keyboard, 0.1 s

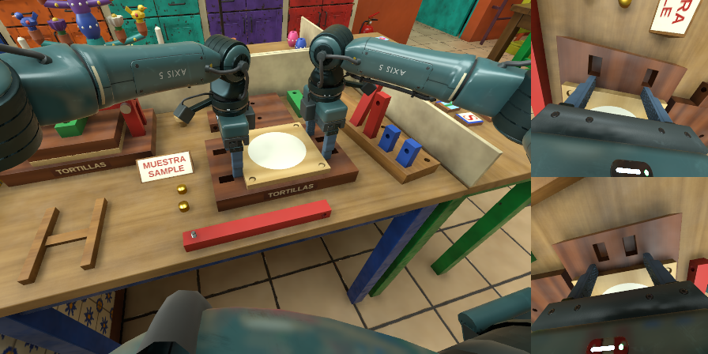R 122 361 468, 4 100 3, 28 2 -96, 80. L -70 361 414, -4 100 0, -28 -1 96, 80. Base. Head -16 46. Camera 413, 0 71 70, 100 0 0

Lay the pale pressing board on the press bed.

R> d3 r1 w1 L> a3 s1
